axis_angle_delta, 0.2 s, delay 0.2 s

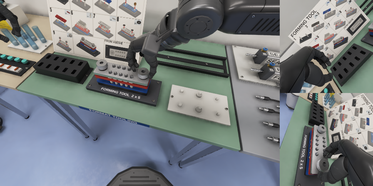R 452 -8 109, 0 0 -100, 66 75 0, 47, tips 15 15 125, 24 77 125, 6 77 126, -10 40 66, -21 39 60. L 530 393 181, 7 -4 -100, -84 53 -8, 18, tips 15 -30 125, 24 -63 126, 6 -63 125, -10 -40 66, -21 -39 60. Camera 160 1 396, 58 0 -82, 0 -100 0

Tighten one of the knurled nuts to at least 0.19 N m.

right position: 0.0 0.0 -1.1; rotation: 0.98 -0.15 0.15 0.1; gripper: 3.6; thumb: 0.0 0.9 -0.1; index: 0.0 -0.5 0.0; middle: 0.0 -0.5 -0.1; ring: 0.0 0.0 -0.3; little: 0.0 0.0 -0.2
left position: 0.0 0.0 0.0; thumb: 0.0 0.1 -0.1; index: 0.0 0.0 0.0; middle: 0.0 -0.1 0.0; little: 0.0 0.0 0.0
